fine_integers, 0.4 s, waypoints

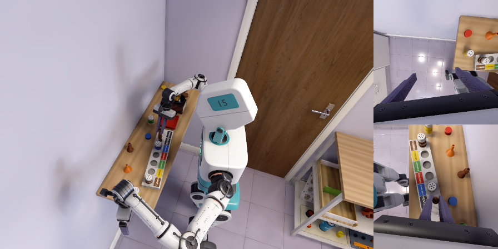R 392 -210 128, 14 31 -94, 91 -42 0, 18. L 441 369 235, 0 0 -100, 0 -100 0, 128. Base. Camera 258 752 1335, -2 -65 -76, -99 -7 9
39175,-21033,12795,-24577,-15757,-4363,1839,44053,36937,23545,31396,37,1,12800,0,0,0

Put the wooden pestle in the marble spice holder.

39067,-21233,10782,-24590,-15784,-4295,983,44080,36992,23477,31405,35,0,12800,3,5,0
